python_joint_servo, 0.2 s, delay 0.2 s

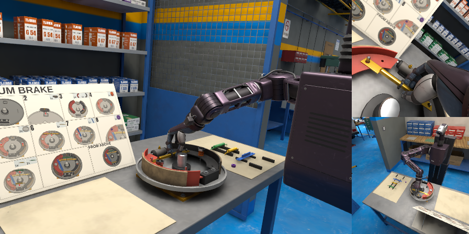R joints 94 27 -107 106 50 -61 88, 528 6 68, 0 10 -100, 99 15 1, 14, tips 12 26 105, 20 52 106, 5 52 105, -8 36 47, -18 35 43. Torso joints 634. Base. Camera -137 550 378, 76 -61 -22, -61 -79 8
arm.servo_j([1.644, 0.469, -1.875, 1.857, 0.874, -1.068, 1.529])
arm.gripper.move(0.014)
arm.move_thumb(0.012, 0.026, 0.105)
arm.move_index(0.020, 0.052, 0.106)
arm.move_middle(0.005, 0.052, 0.105)
arm.move_ring(-0.008, 0.036, 0.047)
arm.move_little(-0.018, 0.035, 0.043)
torso.move(0.634)
base.move(0.000, 0.000, 0.000)

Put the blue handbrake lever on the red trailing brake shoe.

arm.servo_j([1.656, 0.471, -1.868, 1.860, 0.891, -1.074, 1.521])
arm.gripper.move(0.018)
arm.move_thumb(0.013, 0.024, 0.105)
arm.move_index(0.020, 0.054, 0.105)
arm.move_middle(0.005, 0.054, 0.105)
arm.move_ring(-0.008, 0.034, 0.051)
arm.move_little(-0.019, 0.034, 0.048)
